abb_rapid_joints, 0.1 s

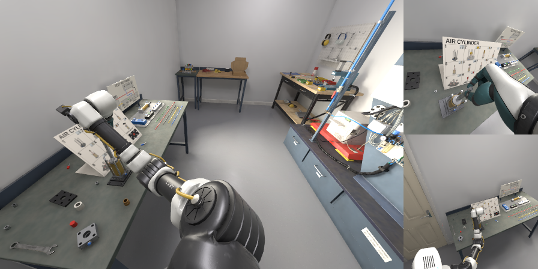R joints 50 28 87 14 -99 32, 589 -444 1138, 13 16 -98, 80 -60 1, 0, tips 15 36 124, 16 57 125, 6 45 63, -10 43 56, -22 42 51. Torso joints 391. Base. Head -74 35. Camera 23 -90 1510, 21 -79 -58, -96 -27 1
MoveAbsJ [50.3,28.3,86.8,14.4,-98.9,32.1], vmax, fine, tool0;
g_MoveTo 0.0;
Set_thumb [15.4,36.3,123.7];
Set_index [16.0,56.6,124.8];
Set_middle [6.5,44.8,63.1];
Set_ring [-9.9,43.0,55.7];
Set_little [-21.8,41.7,50.9];
Set_torso [390.9];
Set_base [0.0,0.0,0.0];
Set_head [-74.5,34.8];

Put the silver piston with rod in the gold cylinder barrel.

MoveAbsJ [48.5,28.6,87.1,15.4,-97.2,32.0], vmax, fine, tool0;
Set_thumb [18.3,51.2,118.7];
Set_index [19.1,42.6,119.8];
Set_ring [-10.0,43.2,55.5];
Set_little [-21.4,41.7,50.9];
Set_base [0.1,0.2,0.0];
Set_head [-74.4,34.9];
